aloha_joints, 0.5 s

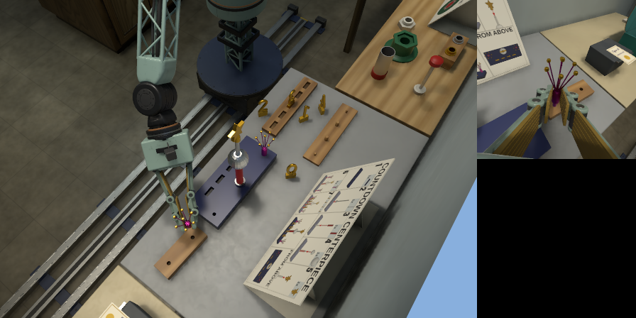R joints 65 62 76 99 20 64, 627 -1009 104, 59 -46 -66, -64 -77 -3, 16. Torso joints 156. Base. Camera 980 -1179 1077, -32 36 -87, 79 61 -4
[1.134, 1.082, 1.330, 1.729, 0.348, 1.122, 0.09, 0.156, 0.000, 0.000, 0.000]

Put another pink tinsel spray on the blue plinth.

[1.143, 1.075, 1.527, 2.161, 0.637, 0.533, 0.00, 0.156, 0.000, 0.000, 0.000]
